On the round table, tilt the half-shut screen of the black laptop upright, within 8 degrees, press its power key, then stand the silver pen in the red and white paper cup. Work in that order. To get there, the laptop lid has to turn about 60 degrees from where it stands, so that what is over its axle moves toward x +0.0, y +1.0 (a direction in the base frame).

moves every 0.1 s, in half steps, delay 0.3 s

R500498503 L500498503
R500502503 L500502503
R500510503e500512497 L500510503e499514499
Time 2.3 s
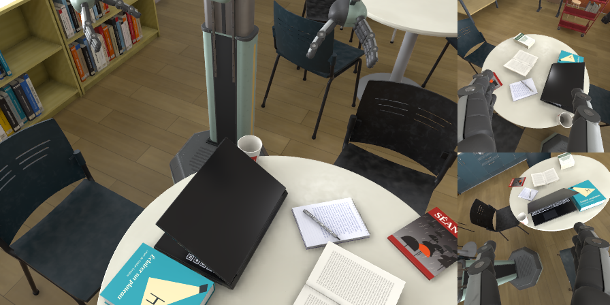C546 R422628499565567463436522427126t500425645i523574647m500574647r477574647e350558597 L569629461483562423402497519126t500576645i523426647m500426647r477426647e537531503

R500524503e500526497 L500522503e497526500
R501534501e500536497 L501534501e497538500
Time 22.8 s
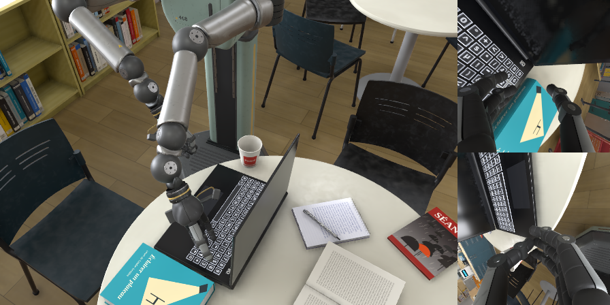C546 R467721471553578468433562540000t500492644i523502646m500506648r477502646e377631539 L483720381540576448513440421072t500542653i523433645m500453647r477433645e473638492

Lr500492493
L503490503t500500499m500502500r500495495
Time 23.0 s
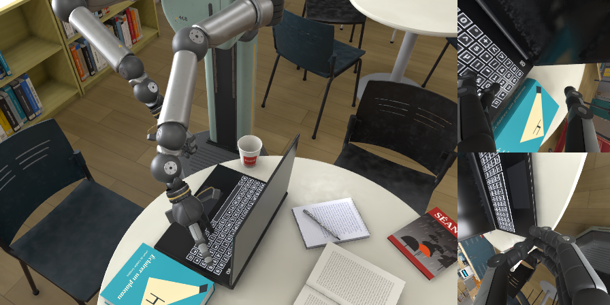C546 R467721471553578468433562540000t500492644i523502646m500506648r477502646e377631539 L483720381540576448513440421119t500569648i523403634m500432648r477403634e473638492

L506468503506506500500t500496499m500507500
L510440504511512500500t500492499m500510500r500499499
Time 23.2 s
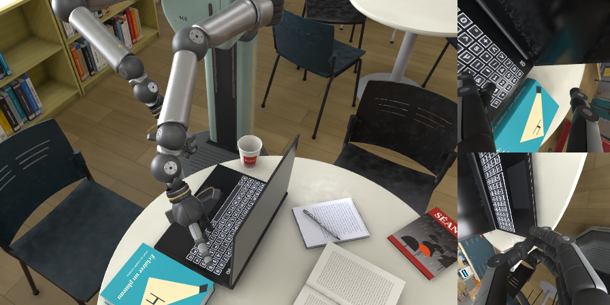C546 R467721471553578468433562540000t500492644i523502646m500506648r477502646e377631539 L483720381540576448513440421126t500574646i523401633m500427647r477402633e473638492

L517412505514516500500t500490500m500510500
L521396507517522500500t500490500m500510500
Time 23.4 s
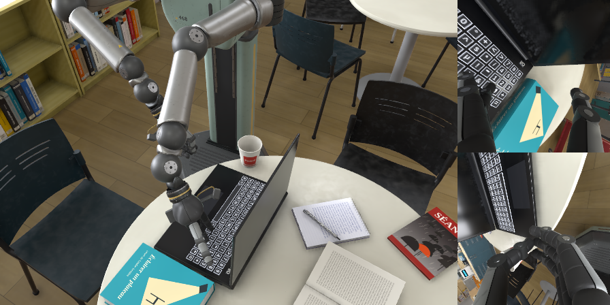C546 R467721471553578468433562540000t500492644i523502646m500506648r477502646e377631539 L484719381539576449513440421126t500573646i523402633m500429647r477399630e473637492

L528390508520524500500t500491500m500510500
L533392509523526499500t500493500m500511500
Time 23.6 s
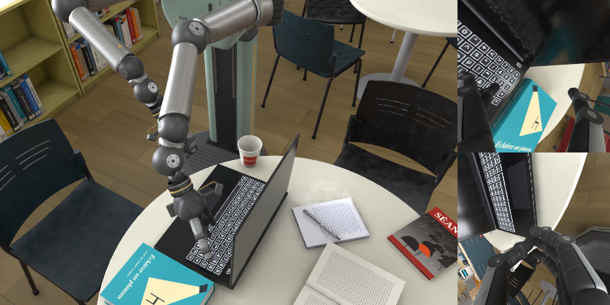C546 R467721471553578468433562540000t500492644i523502646m500506648r477502646e377631539 L485712381537579450508444418114t500568645i523402633m500436647r477397629e473632493

L538398512524526498500t500494500m500511500
L543404513524528498500t500494499m500511497
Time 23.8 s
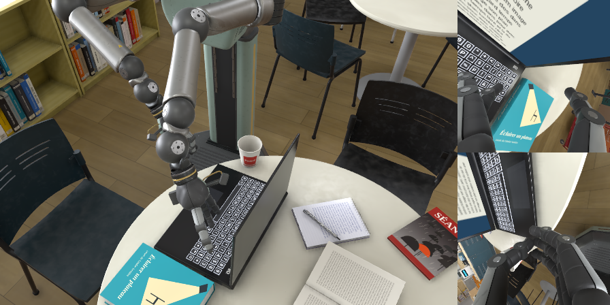C546 R467721471553578468433562540000t500492644i523502646m500506648r477502646e377631539 L487700381532582452500449414103t500562646i523402633m500442647r477397629e475624493

L550412514523528499500t500493499m500511492
L557422518523528499500t500492499m500511488
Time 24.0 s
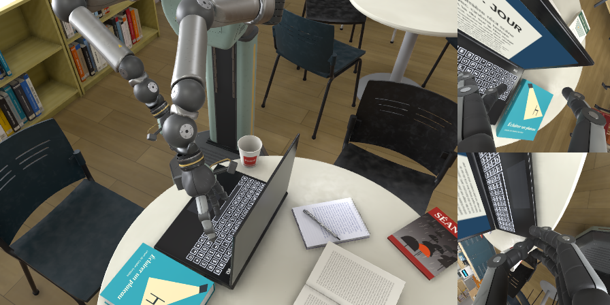C546 R467721471553578468433562540000t500492644i523502646m500506648r477502646e377631539 L490689382528585456491457410092t500558646i523402633m500448647r477397629e478616493

L563438521523530499500t500491499m500510487
L568452524524530498500t500491495m500510491
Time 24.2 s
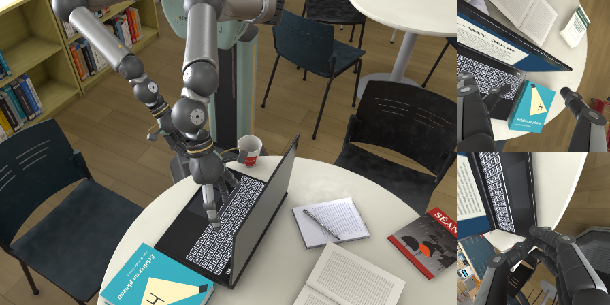C546 R467721471553578468433562540000t500492644i523502646m500506648r477502646e377631539 L495679383524589461481465408081t500555645i523402633m500456645r477397629e484609492

L576468528525530499500t500490492m500510496
L580486532524530501500t500491490m500510499
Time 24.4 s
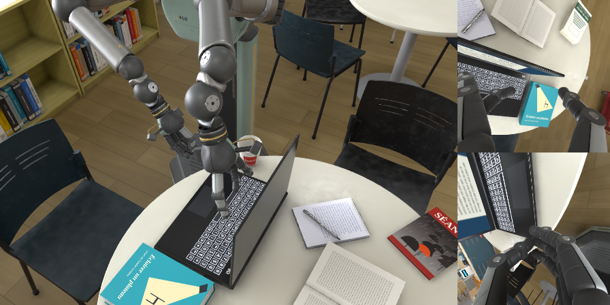C546 R467721471553578468433562540000t500492644i523502646m500506648r477502646e377631539 L501671385521592466471472408069t500550645i523402633m500464637r477397629e491604490

L587508536521530501500t500491488m500505500
L589526540520528500500t500491491m500505500
